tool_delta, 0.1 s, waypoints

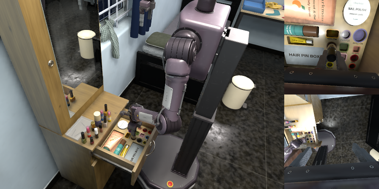R 60 488 1174, 0 100 0, 41 0 91, 110. L 33 1079 794, 0 100 0, 41 0 91, 22. Base. Camera 1730, 6 68 73, 100 -8 0

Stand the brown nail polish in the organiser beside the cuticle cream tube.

R501501500 L499499503500500500495 B500501500
